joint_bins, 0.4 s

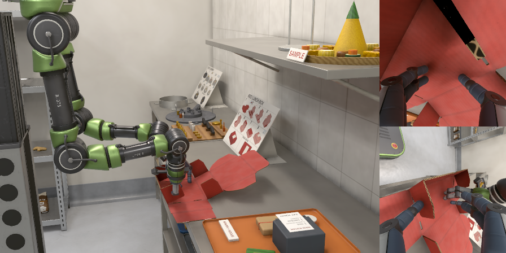R joints -2 -2 99 12 -96 -85, 449 -78 951, 2 79 -62, 2 61 79, 72, tips 0 -46 145, 12 43 146, -12 43 146. L joints -23 0 89 -29 -59 -103, 519 54 882, 15 -28 -95, 78 62 -5, 57, tips 0 39 145, 12 -36 146, -12 -35 147. Torso joints 773. Base. Camera 195 -1541 1571, 21 94 -27, 97 -23 -3

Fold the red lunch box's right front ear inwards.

104 126 120 129 133 146 138 128 129 128 128 128 128 128 128 128 128 128 129 128 128 128 76 128 125 127 128 128 128 128 128 127 128 128 128 128
